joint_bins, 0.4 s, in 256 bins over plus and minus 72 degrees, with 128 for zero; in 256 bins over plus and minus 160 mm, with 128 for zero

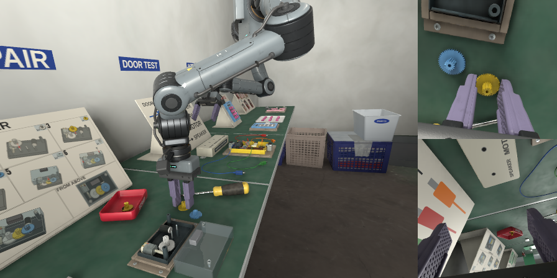R joints -24 4 -33 128 -18 -70 -8, 291 49 160, 35 51 -79, -82 58 0, 94. L joints 12 61 -29 78 -69 -25 -33, 371 518 20, 0 0 -100, 90 -44 0, 28. Torso joints 513. Base. Camera 309 1042 320, -3 -97 -25, -100 5 -7

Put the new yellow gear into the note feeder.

128 128 128 128 128 128 128 255 128 128 128 128 128 128 128 0 128 128 128 128
